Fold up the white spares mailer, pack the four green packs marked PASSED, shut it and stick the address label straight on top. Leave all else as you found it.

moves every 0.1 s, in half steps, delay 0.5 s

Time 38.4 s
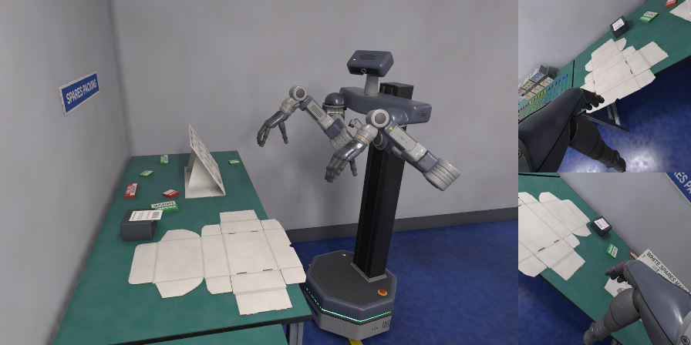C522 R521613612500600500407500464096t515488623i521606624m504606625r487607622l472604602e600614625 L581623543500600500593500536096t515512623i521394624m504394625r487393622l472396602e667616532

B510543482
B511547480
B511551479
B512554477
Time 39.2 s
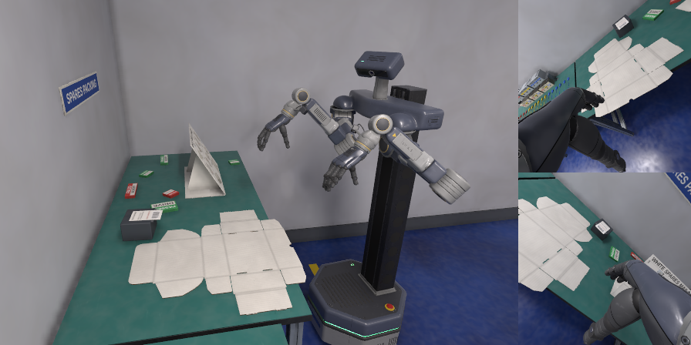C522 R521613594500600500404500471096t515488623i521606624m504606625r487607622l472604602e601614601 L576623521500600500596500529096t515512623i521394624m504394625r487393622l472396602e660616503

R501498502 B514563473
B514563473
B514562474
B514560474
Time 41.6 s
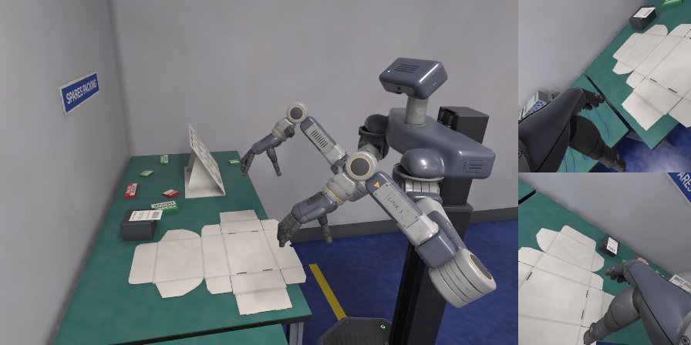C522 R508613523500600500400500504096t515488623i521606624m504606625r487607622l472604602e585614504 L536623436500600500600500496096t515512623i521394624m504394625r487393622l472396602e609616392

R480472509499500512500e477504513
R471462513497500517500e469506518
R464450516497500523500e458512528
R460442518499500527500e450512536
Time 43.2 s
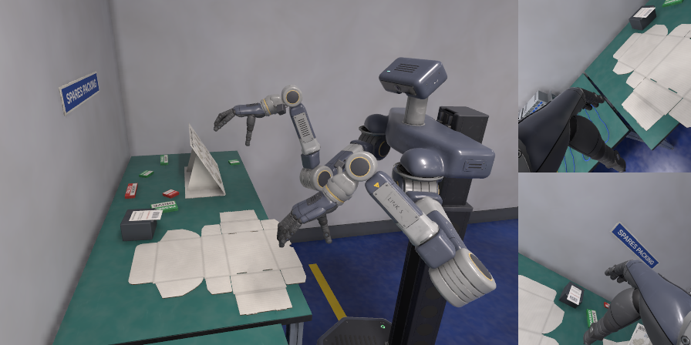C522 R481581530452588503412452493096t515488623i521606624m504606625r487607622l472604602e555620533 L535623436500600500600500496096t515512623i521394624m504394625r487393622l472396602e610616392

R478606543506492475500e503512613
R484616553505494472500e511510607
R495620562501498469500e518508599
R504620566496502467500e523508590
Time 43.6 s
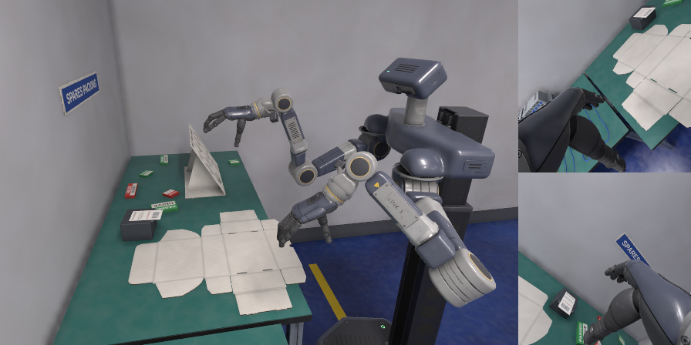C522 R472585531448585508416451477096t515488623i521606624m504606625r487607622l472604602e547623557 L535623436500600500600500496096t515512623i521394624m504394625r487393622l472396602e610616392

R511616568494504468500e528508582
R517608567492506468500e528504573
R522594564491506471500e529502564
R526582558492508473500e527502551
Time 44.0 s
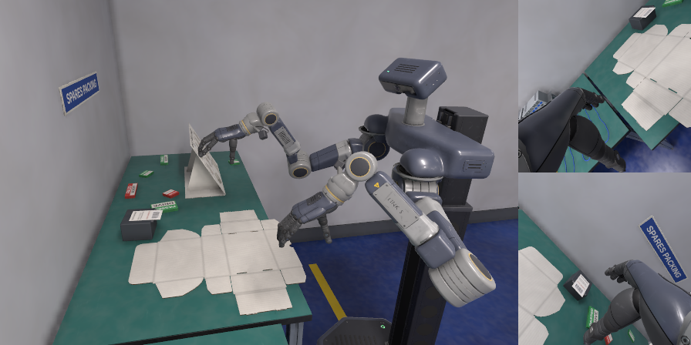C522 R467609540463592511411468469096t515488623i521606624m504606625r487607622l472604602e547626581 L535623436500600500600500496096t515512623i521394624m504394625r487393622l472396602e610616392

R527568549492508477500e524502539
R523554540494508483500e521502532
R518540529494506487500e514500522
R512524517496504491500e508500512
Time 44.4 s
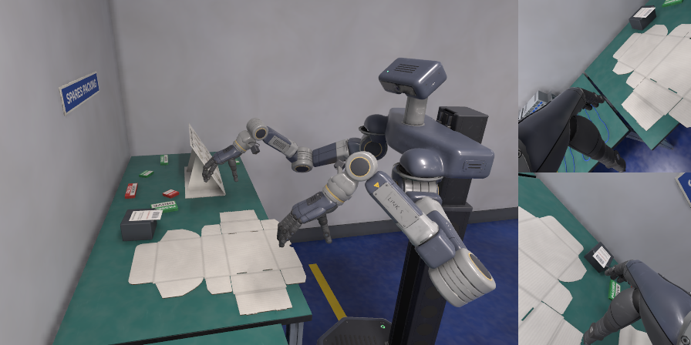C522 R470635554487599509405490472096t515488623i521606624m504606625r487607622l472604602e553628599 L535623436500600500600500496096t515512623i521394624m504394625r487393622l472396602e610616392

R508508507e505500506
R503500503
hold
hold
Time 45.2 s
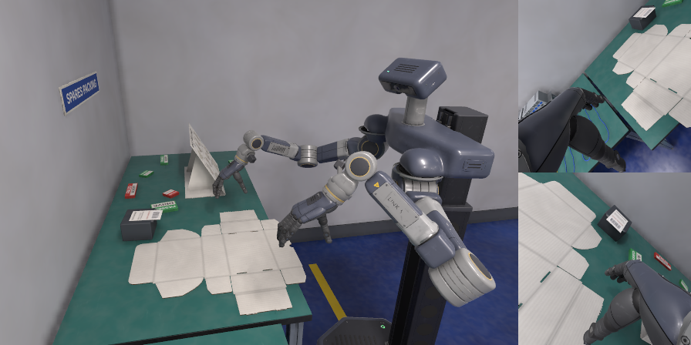C522 R477654567509600502403509480096t515488623i521606624m504606625r487607622l472604602e560628611 L535623436500600500600500496096t515512623i521394624m504394625r487393622l472396602e610616392

hold
R503498501
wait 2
R503514501 L469534518499494498500
R501528502 L436570533500486496500
R499534503 L422584542500484496500
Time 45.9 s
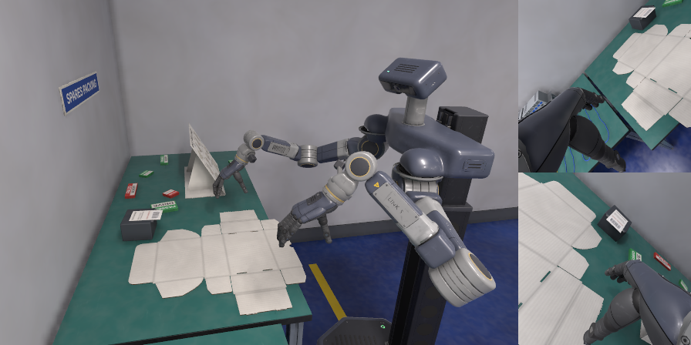C522 R477654567509600502403509480096t515488623i521606624m504606625r487607622l472604602e560629611 L535623436500600500600500496096t515512623i521394624m504394625r487393622l472396602e610616392

R501532502 L422584542500484496500e428516519
R503528501 L426584540500484496500
R503526501 L428582539500484496500
R501526502 L428584539499484498500
R498526501 L432586535499486498500e437526540
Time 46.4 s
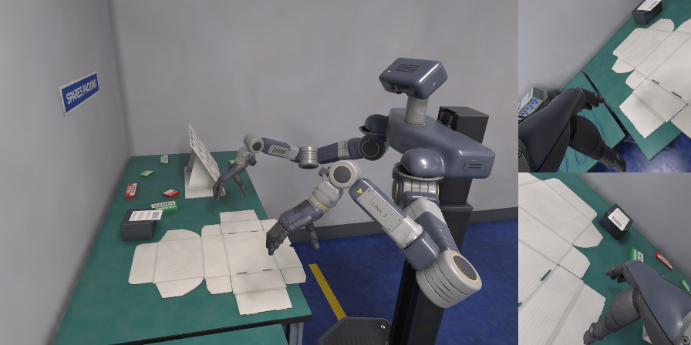C522 R477658567509600502403509480096t515488623i521606624m504606625r487607622l472604602e561630611 L526633441503600501600497503096t515512623i521394624m504394625r487393622l472396602e603618393

R499526498 L452588524499490498500e465530529
R500524500 L474584510e489536520
R502514499 L491554504e500526511
hold
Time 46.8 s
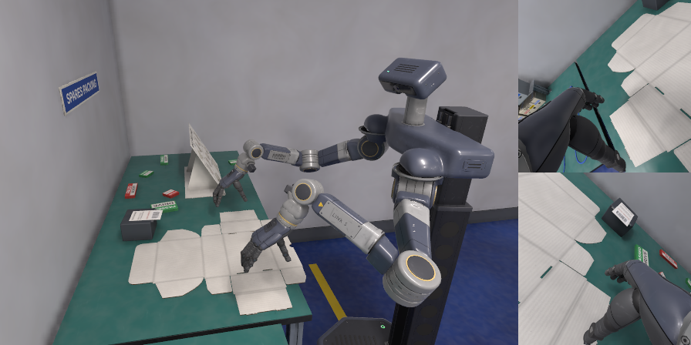C522 R477664567509600502403509480096t515488623i521606624m504606625r487607622l472604602e562634611 L510651449507600502599492514096t515512623i521394624m504394625r487393622l472396602e588622398

hold
hold
hold
L502500499
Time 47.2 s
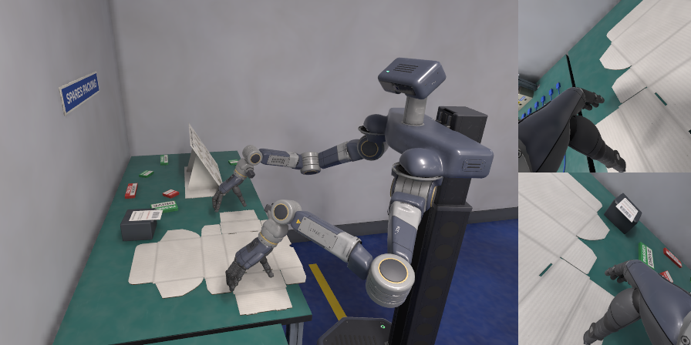C522 R476670567509600502403509479096t515488623i521606624m504606625r487607622l472604602e563636610 L501669453509600502597491520096t515512623i521394624m504394625r487393622l472396602e580629405

hold
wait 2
R503528501 L504528500
R503554501 L504554500
R504554500 L503554501
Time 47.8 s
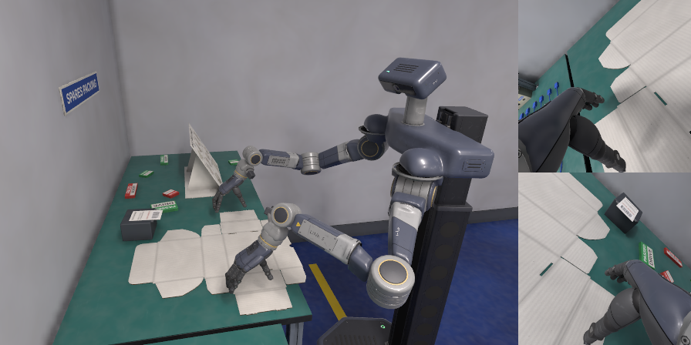C522 R476670567509600502403509480096t515488623i521606624m504606625r487607622l472604602e563637610 L500670453508600502598492520096t515512623i521394624m504394625r487393622l472396602e580630405

R503538501 L503538501
R503520501 L502520499
R505508502500500500500
R503508501 L502506499
hold
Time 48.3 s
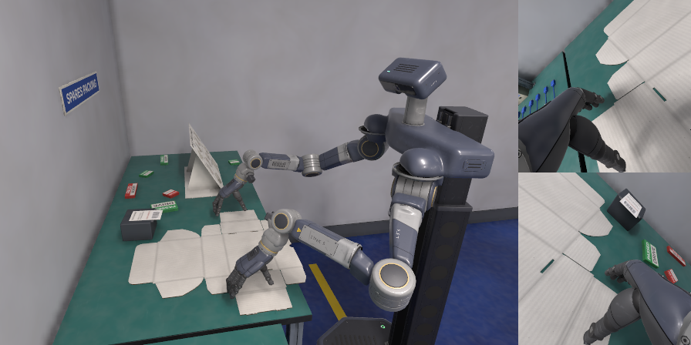C522 R476676567509600502403509480096t515488623i521606624m504606625r487607622l472604602e564639609 L501676453508600502598491520096t515512623i521394624m504394625r487393622l472396602e582634406

R503506501e497494503 L504504500
R515504504m500500501 L514502502e503496497
R532502508 L531500506e512498492
R553500511 L553500511m499503501e525504491
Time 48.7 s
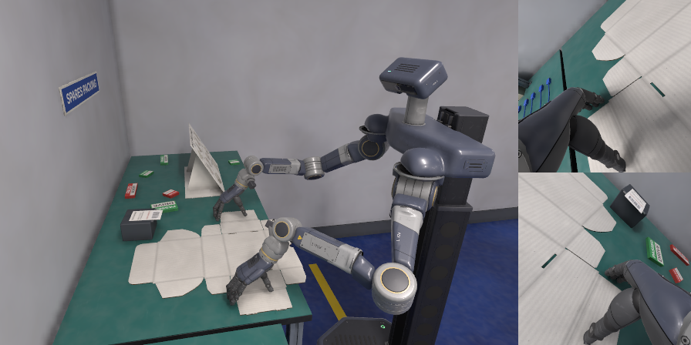C522 R477681567507600502402507479096t515488623i521606624m504607625r487607622l472604602e566642608 L501681453507600501598493520096t515512623i521394624m504393625r487393622l472396602e583636407

R570500514m500494502 L571500516m499504502e535510491
R577502516 L578500517m500505502e538512492
R575502516m500494501 L575500516m500505502e539512494
R570502514 L568502515i500501500m500506501e535510495
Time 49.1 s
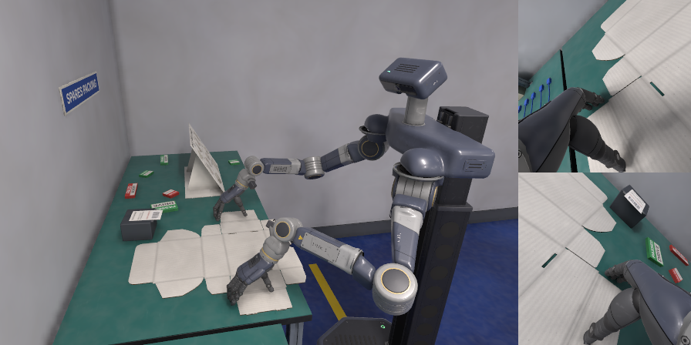C522 R477681567507600502402507479096t515488623i521606624m504609625r487607622l472604602e567642610 L502681453507600501598493520096t515512623i521394624m504391624r487393622l472396602e584636406

R560502512i500499500m500494501 L560500512
R536496508 L536494508
R513488505 L512482501
R499478507499496498500i500501500 L494450496502504499500
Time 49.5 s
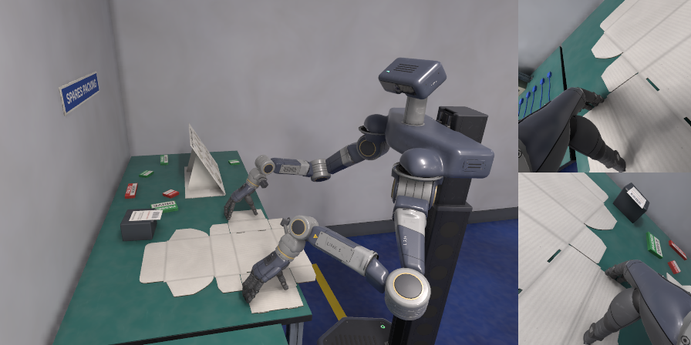C522 R490680570507600502402507479096t515488623i521606624m504609625r487607622l472604602e576647615 L514681456507600501598493520096t515512623i521394624m503391625r487393622l472396602e592638404

R496472511500490500500m500501499 L488426488501512502500m500498499
R509484516500480504500m500503499 L493438475501532508500
R523498516497470508500 L501466462503550512500m500497499e575474473
R531506515495466509500m500502500 L506486455504558514500e593480478
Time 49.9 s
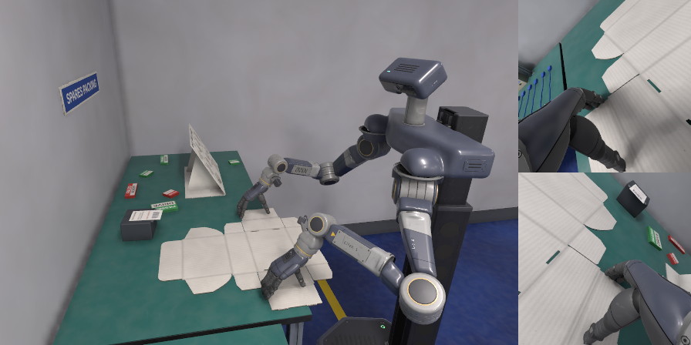C522 R502680573507600502402507479096t515488623i521605624m504605626r487607622l472604602e586652618 L526680458507600501598493520096t515512623i521395624m504395626r487393622l472396602e598640403

R529510515497468508500m500501500 L505494454505560515500
R521518512498476505500 L504496454505560515500
R512520508497484503500 L504498454505560515500
R506522504498492501500 L504498454505560515500
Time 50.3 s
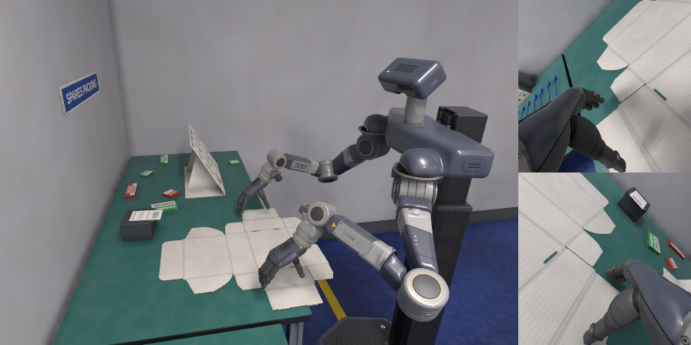C522 R501676575506600502404507471096t515488623i521606624m504604626r487607622l472604602e586650620 L524668455506600501599494508096t515512623i521395624m504395626r487393622l472396602e599635400

R505520502 L505496458505556515500
R504512500 L504496474505536511500
hold
hold
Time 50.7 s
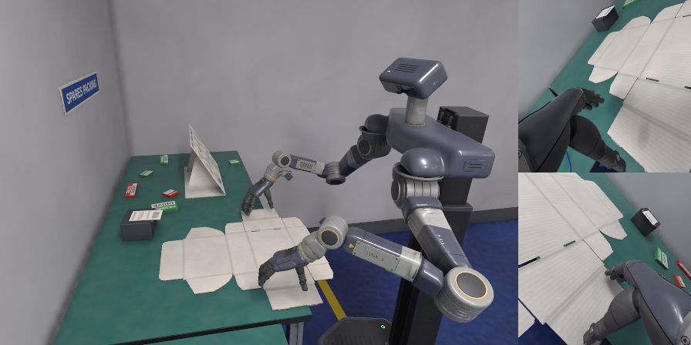C522 R507679578500600501413501450096t515488623i521606624m504606625r487607622l472604602e595653621 L524666446496600504593505464096t515512623i521395624m503394625r487393622l472396602e618631397

hold
hold
hold
Rm500500501 L501498502
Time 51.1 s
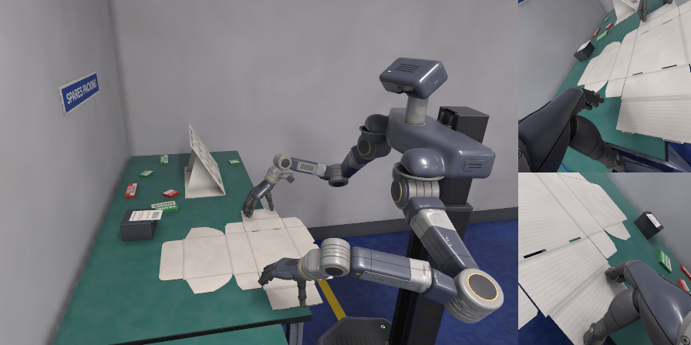C522 R507681578498600499415498447096t515488623i521606624m504607625r487607622l472604602e598655620 L525665438488599511573516433096t515512623i521395624m503394625r487393622l472396602e622633398

hold
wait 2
L501500502t500485502i502484493m501484496r498484493l497493495
Rm500500501 Lt499477502i503487494m501482494r497483493l496495497
Lt499463503m501482494r497483492l495495497
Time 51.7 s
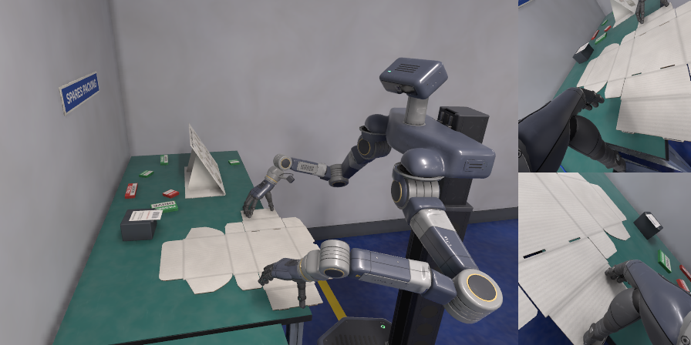C522 R507681578498600499415498447096t515487623i521606624m504606625r487607622l472604602e598655620 L525666438488599511572516433096t515512623i521395624m503394625r487393622l472396602e621633398

L501498502t501459497i502492495m500483491r497484490l496495497
Rt501501500 Lt504458490i502489493m500484491r498485489l497495496
Rm501500501 Lt506459483i501489492m500487492r498485488l498495496
Lt507464478i501490492m500492495r499489490l498495496
Lt507470476i501491492m500494497r499493493l498495496
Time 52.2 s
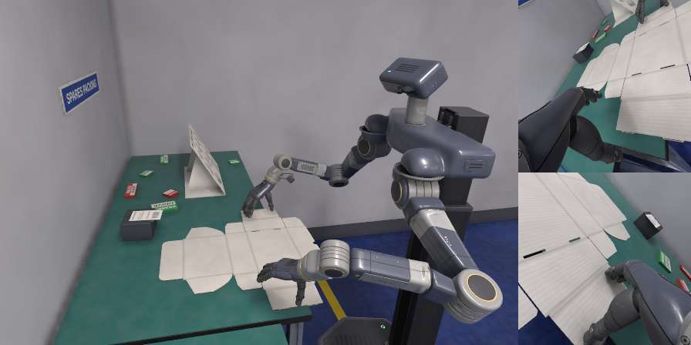C522 R507681578498600499415498447096t515487623i521606624m504606625r487607622l472604602e598655620 L525666438488599511572516433096t515495625i523382619m504379621r485378616l469392600e621633398

R502510499 Lt506477477i501489490m500495498l498496495
Lt503487484i501490490m500496498l498496495
R502510499502498495500t500501500m500500501 Lt504494491i501493492m500495496l498495495
Lt504499497m500495496
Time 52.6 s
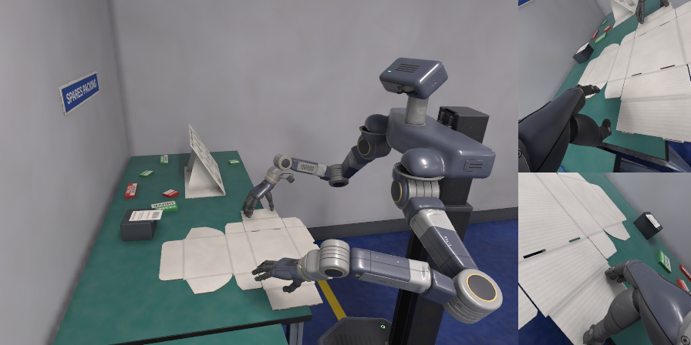C522 R507681578498600499415498447096t515488623i521606624m504606625r487607622l472604602e598655620 L525665438488599511572516433064t519445615i525371611m504360611r483360603l466387596e621633398

Rt499501500 Lt505500498m500495496l499495495
Rt499501500 Lt505500499m500496497l499496495
Rm500501501 Lt505500499m500497497l498496495
Rt500500501 Lt505500498l499496495
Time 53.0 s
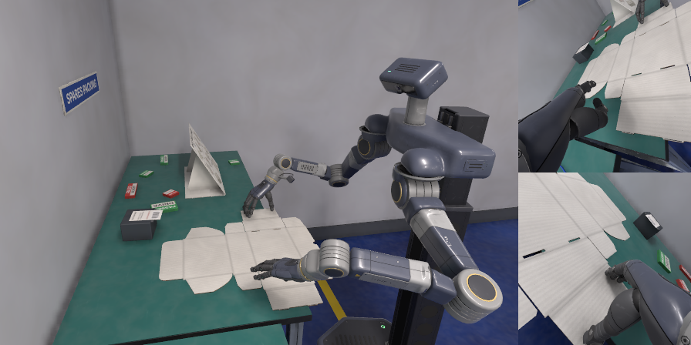C522 R507681578498600499415498447096t516488623i521606624m504606625r487607622l472604602e598655620 L525665438488599511572516433046t526417590i526359600m504354608r482355597l464384593e621633398

Lt505500498m500499499l499497496
Rt500499500 Lt505500498
R504510500501500497500m500502501 L498504501501502502500t505500499l500501501
R507508501499500512500e531516495 L488520499505508506500t504500499
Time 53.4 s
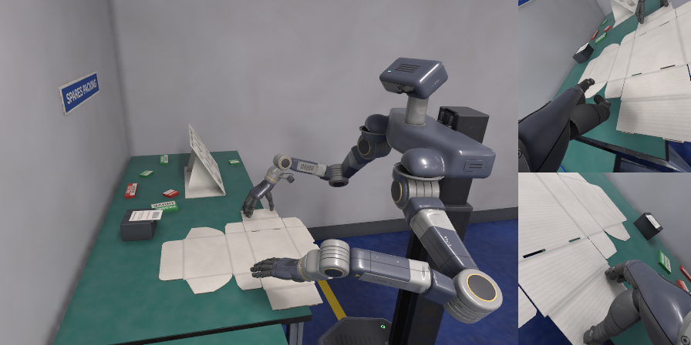C522 R507681578498600499415498447096t515489623i521606624m504606625r487607622l472604602e598655620 L524665438488599511572516433050t533417587i527357597m504348603r482355597l462378587e621633398

R512504501494500527500m500502500e559534480 L478536495511512510500t504500499
R514500502493500534500 L475542494514514511500t504499498
R514502502492500536500 L475542494514514511500
R512502503491500539500 L476542495514514511500t503499498
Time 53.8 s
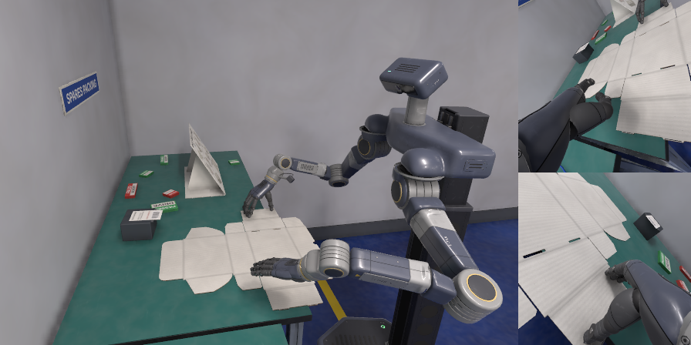C522 R507681578497600499415497447096t515488623i521606624m504605626r487607622l472604602e598655620 L524666438488599511572516433050t539417585i527357597m504346601r482355597l461375583e621633398

R512502503491500539500t502500500 L475544494512514512500t503499497
R512502503491500539500m501499500e569536420 L475544494512516512500e466524517
R511502504491500535500 L469540499512516512500t503499497e457514513
R505504502495500522500t503501500m500498500 L452526515510516508500
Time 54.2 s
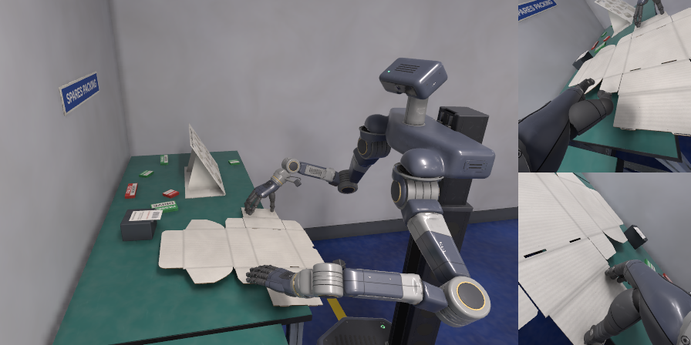C522 R508680578477597495418478447096t514488623i521606624m504608626r487607622l472604602e608661616 L519673437483596521564527428050t544416583i527357597m504346602r482355597l461376584e619640402

L439516534506518504500t506500499
Rt503503501 L440510558501518502500t509501502
Rt503504501 L450506573501518502500
L458502572501516502500t503499501e436490518
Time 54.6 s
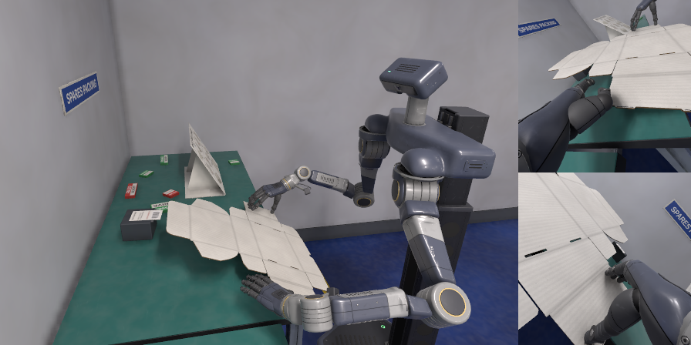C522 R510679579450586490428453449096t514488623i521606624m504608626r487607622l472604602e624670601 L513683436477592533553540425048t547415580i527357597m504346602r482355597l461376584e613648406

L461502568501514502500e438488519
L459502565503514501500t498498498e436488524
R497506497498500496500 L462502557503514501500t498498496
R492508497502500479500 L477500532t497499495
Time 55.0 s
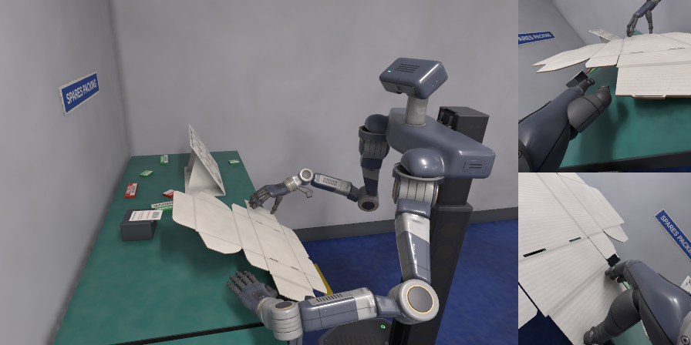C522 R510678579445583489431448450096t515487622i521606624m504606626r487607622l472604602e628672596 L501686445480589540541545420048t555415580i527357597m504346602r482355597l461376584e597648409

R487512495505500463500 L493500510
R485512496507500457500m499498500 Lt498500498
R485504496508500459500m500497500
R489466494506500469500t503502500
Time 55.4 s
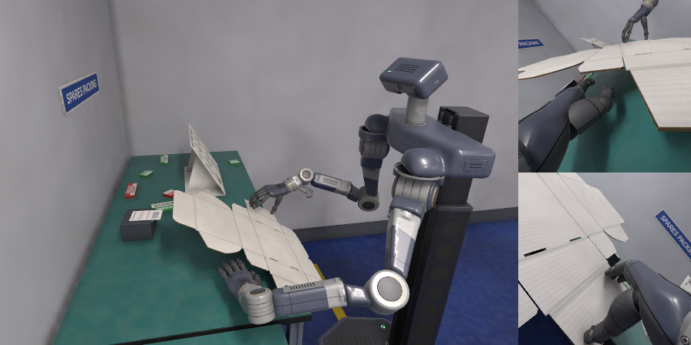C522 R511678579445583489431448450096t515489623i521606624m504607625r487607622l472604602e628672596 L493687458484589543532546417047t556413580i527357597m504346602r482355597l461376584e582645413

R495432485503494481500
R509436452504474489500t499497500m500501500
R517460420507454490500t498496500m500501500e431452527
R516480405507446492500t498497500e425456514
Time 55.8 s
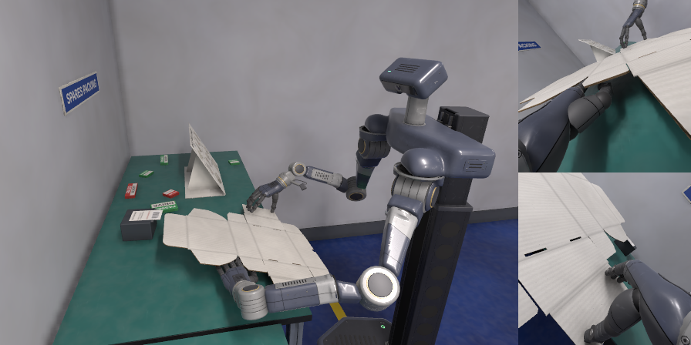C522 R509680579470595494420472447096t515490623i521606624m504608625r487607622l472604602e617667609 L490687462485588544529547416046t553412575i527357597m504347602r482355597l461376584e577644416

R517492402506444493500e425462499
R519496401506442493500
R519494401506442493500 Li500500501
R518494400506442493500 Li499501502
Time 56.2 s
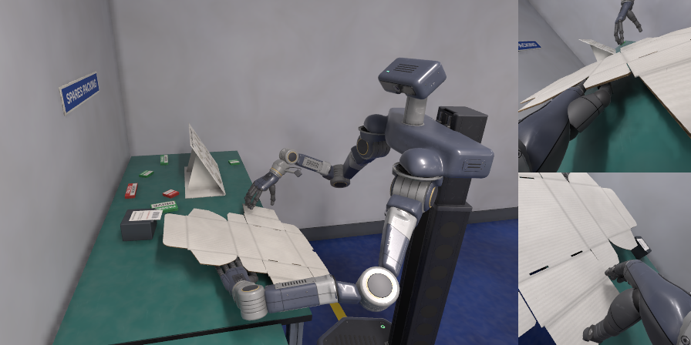C522 R509669571485599495425486436096t517490623i521606624m504606625r487607622l472604602e601656621 L490687462485588544529547416046t553412575i527357597m504347602r482355597l461376584e578645415

R519498401506442493500 L503498501
R517510407506446493500e424470444 Li500501500
R516522418505452496500e439478442 Li501499499
R513540441501464497500e465498452
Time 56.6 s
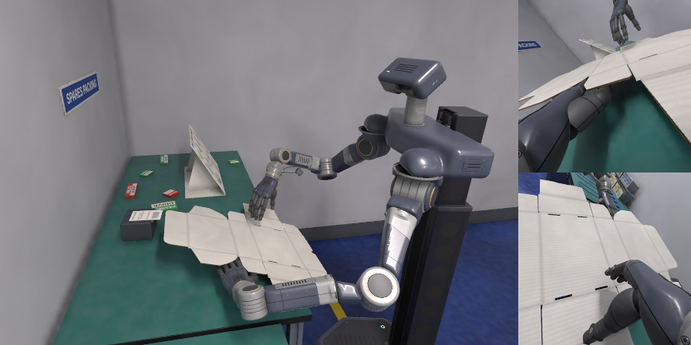C522 R513667550493600496459494409096t516488623i521606624m504606625r487607622l472604602e584647621 L490687462485588544529547416046t553412575i527357597m504347602r482355597l461376584e578645416

R510552465500478500500
R507548486
R504540498498498501500 Li500499498
R503542503 Lt501500497
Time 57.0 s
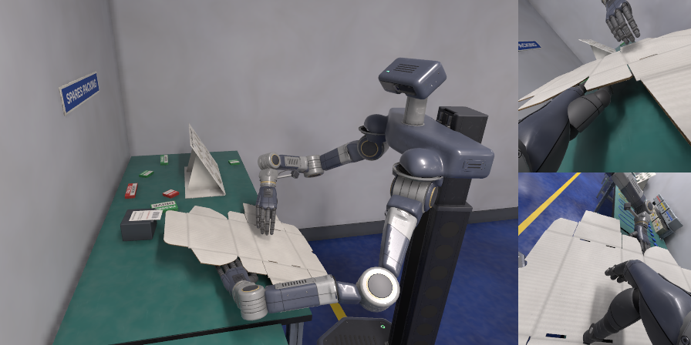C522 R517668529499600500500500400096t516488623i521606624m504606625r487607622l472604602e566640610 L490687462485588544529547417045t552412575i526358598m504347602r482355597l461376584e578645415

R503544503 Li500495493
R503538503 Lt501501497i500495494m501499499
Rm502501502 Lt499501497i500495493
Rt500501500m502501502 Lt498501497i500495494
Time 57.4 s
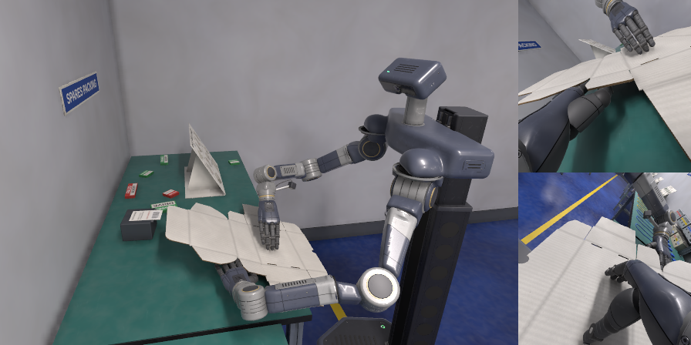C522 R518678521499600499514499401096t516488623i521606624m504606625r488607621l472604602e562641603 L490687462485588544529547416045t552412575i527357597m504347602r482355597l461376584e578645415

Rm503502503 Lt497500496i500495493m499500500
hold
Rt499502501
hold
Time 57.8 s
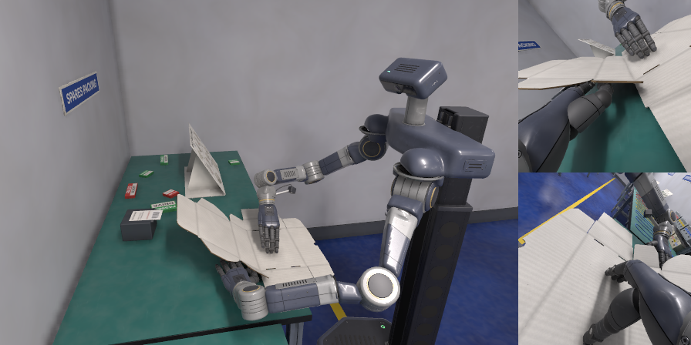C522 R518681521499600497514497401096t515487623i521606624m502605624r488607622l472604602e564644603 L490688462485589544529546416046t553413572i527357598m505346602r482355597l461376584e578645416

R508522503507498506500 L494494501497504512500
R509520505505496515500 L486488502492508530500
R511520504502494523500 L480484505489510540500
R511518504501494526500m502502501e528516518 L478486505488510543500
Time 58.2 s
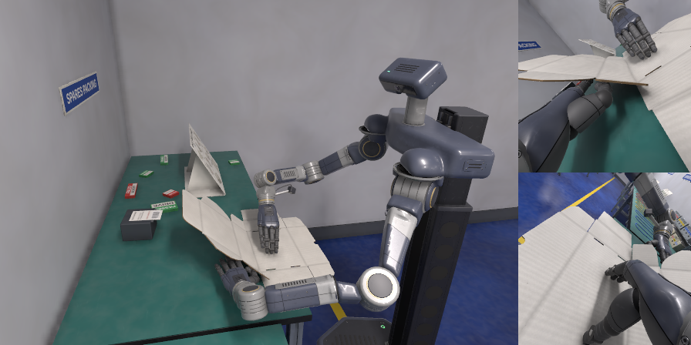C522 R518681521499600496514497401096t516487623i521606624m504606625r488607622l472604602e564645603 L490687462485588544529547417049t550413568i526353593m504346602r482355597l461376584e578645416

R511518504499496527500t498502500e530516517 L476488506487510543500t506495502i502505506l499501501
R509518505499498527500m503503500 L476488506487510543500t505494502i503507507
R507518506497498528500m503503500 L476488506487510543500t505497502i505508508e497504503
R505518506494498527500t499504501 L478488505486512541500t500501501i505506505
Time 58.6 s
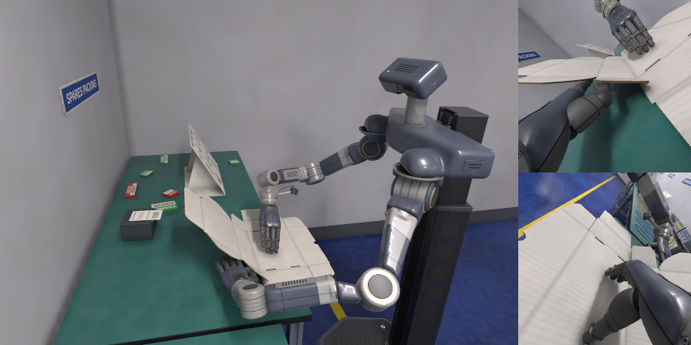C522 R518681521490599495515497401096t516488623i521606624m503606626r488607622l472604602e566646604 L487686462474587542519547414049t550413568i526353592m504346602r482355597l461376584e578645416

R503516507494498527500m502501499 L490476507484512542500t499502501i504500501
R502516505494498527500t500505501m501499499 L507458510481510541500i501496496
R502516505493500527500t501505501i502499501m499498499 L520446511481510539500i497492492m501500500
R503516503493500527500t502506502i503498501m498498500 L525444513478510538500i493489487m502500499
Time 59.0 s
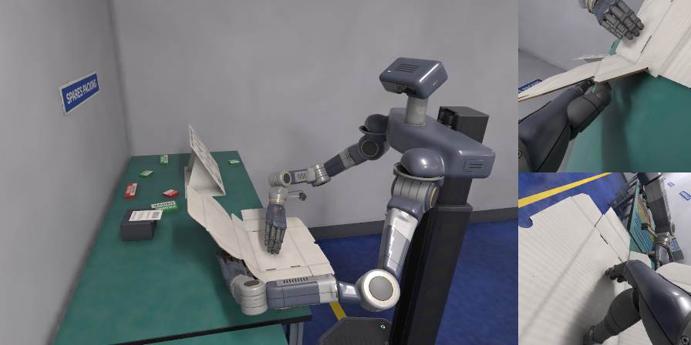C522 R519682521469595493516498401096t515486622i521606624m504607626r488607622l472604602e573650608 L481683463450578537499542409041t555409570i527359599m504346602r482355597l461377585e578647417

R502516504494500527500t504506502m498499500 L528446514475510537500t501500500i491489485e535500480
R501516502494500527500t505506502 L530448517474510536500i492491486m500500499
R501518502494500527500t506505502i504497502 L534452522472510530500t499500500i496497494m499499500
R501518502494500527500t507505501 L539460528468508526500i502503504
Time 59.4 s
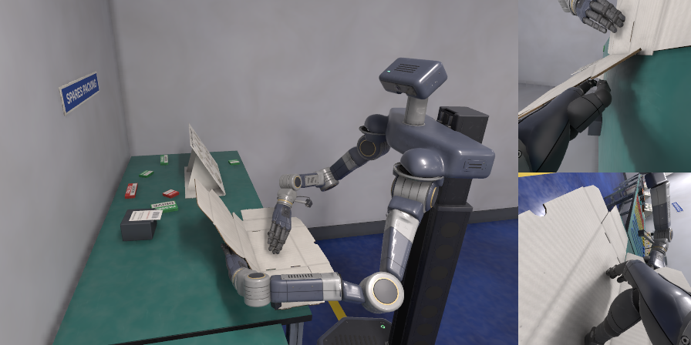C522 R520682522450586489517497402096t512486622i519607623m506608626r488607622l472604602e582656610 L479676464431564533480527406041t555410571i530360601m504347602r482355597l461377585e581648417

R501516502495502528500t507505501i505496502 L543466531463506521500i509510513
R501514502497502528500t508505501i505495502 L544472535462506517500i512512514e508466470
R501514502497502519500t509503501 L536484541462506508500t501500500i512512512m500500499
Rt509503501i505494502 L525498546464502499500t502500500i510509508
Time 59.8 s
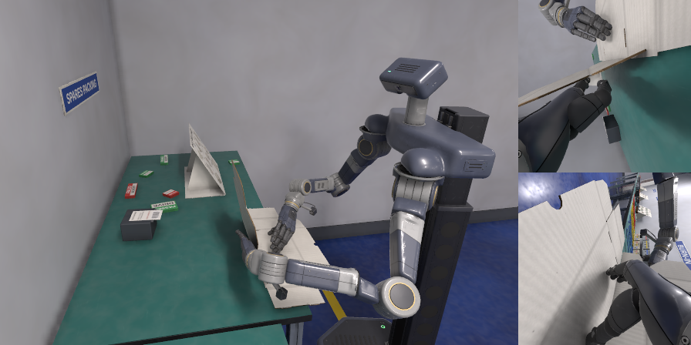C522 R520682522433573485518496402096t511487622i519608623m504607626r488607622l472604602e595662610 L484663467418549528469502405047t555410571i520350587m505347602r482355597l461377585e588649413

Rt510502501 L517506547465498491500i504502502m500501500
Ri505494503 L516510545466494489500t499500499i495494495
Rt511502501i505493503 L517510547469490485500i489486486
Rt511502501 L517512547471486480500t500500499i489486486
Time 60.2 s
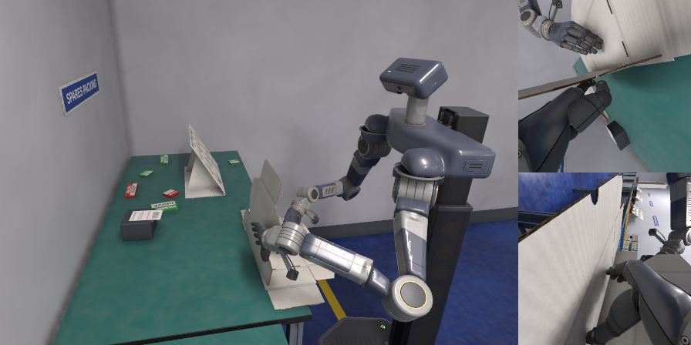C522 R520682522420557482518495402096t512490622i520608623m504607626r488607622l472604602e607666609 L493656473412543519466471410041t554410571i529361601m504346602r482355597l461377585e592645408

R497514503504502498500t512503501 L518514545475480478500t501500501i488488485m500499500
Rt512503501 L520516539479474477500i492489484
R497512503503502492500t512503501 L510508513496488491500t501500502i499491486
R497512503505502482500t512502501 L490492474517516514500i510493491
